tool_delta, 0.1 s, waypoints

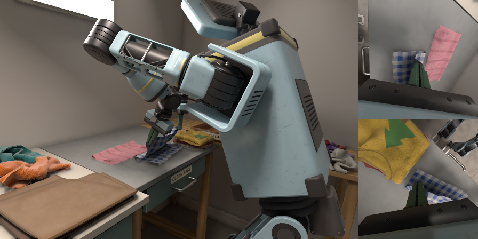R 18 257 1121, 0 100 -1, 31 -1 -95, 3. L -100 278 913, -35 91 24, -80 -42 44, 2. Base. Camera 1192, 1 19 98, 100 -7 0

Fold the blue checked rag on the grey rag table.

R481477476500500503501 L498536498523502503501 B500500500
